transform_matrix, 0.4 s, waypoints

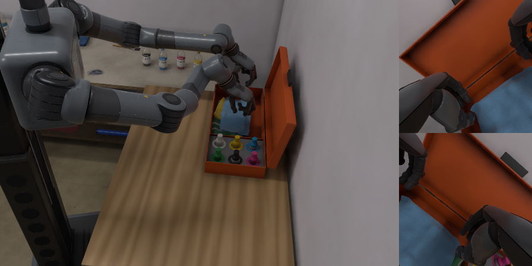R 670 75 118, 0 1 -100, 96 -28 0, 21, tips 17 28 123, 25 65 125, 6 66 125, -13 40 67. L 728 245 121, 0 0 -100, -95 31 0, 21, tips 17 -28 123, 25 -66 124, 6 -66 124, -13 -40 67. Base. Camera 270 -999 1027, 17 72 -67, 98 -19 4
right matrix: 0.279 0.960 -0.003 0.670 0.960 -0.279 0.008 0.075 0.007 -0.005 -1.000 0.118; gripper: 0.021; thumb: 0.017 0.028 0.123; index: 0.025 0.065 0.125; middle: 0.006 0.066 0.125; ring: -0.013 0.040 0.067
left matrix: -0.308 -0.951 -0.001 0.728 -0.951 0.308 0.000 0.245 0.000 0.001 -1.000 0.121; gripper: 0.021; thumb: 0.017 -0.028 0.123; index: 0.025 -0.066 0.124; middle: 0.006 -0.066 0.124; ring: -0.013 -0.040 0.067
base: 0.000 0.000 0.000

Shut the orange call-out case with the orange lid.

right matrix: 0.279 0.960 0.000 0.653 0.960 -0.279 0.008 0.055 0.008 -0.002 -1.000 0.140; gripper: 0.055; thumb: 0.017 0.009 0.123; index: 0.026 0.084 0.125; middle: 0.006 0.084 0.125
left matrix: -0.315 -0.949 0.012 0.721 -0.949 0.315 -0.002 0.233 -0.002 -0.012 -1.000 0.155; gripper: 0.052; thumb: 0.017 -0.012 0.123; index: 0.026 -0.081 0.124; middle: 0.006 -0.081 0.124
